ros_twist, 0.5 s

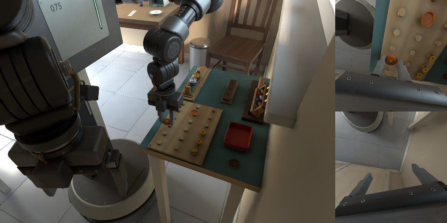R 480 -370 272, 0 0 -100, 88 47 0, 110. L 406 19 55, 0 0 -100, 100 8 0, 31. Camera 696 -455 588, -39 64 -66, 88 48 -5

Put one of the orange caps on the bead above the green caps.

right_twist: {linear: {x: 0.000, y: 0.000, z: 0.000}, angular: {x: 0.00, y: 0.00, z: 0.00}}
right_gripper: {position: 0.110}
left_twist: {linear: {x: -0.020, y: 0.210, z: 0.038}, angular: {x: 0.00, y: 0.00, z: 0.00}}
left_gripper: {position: 0.022}
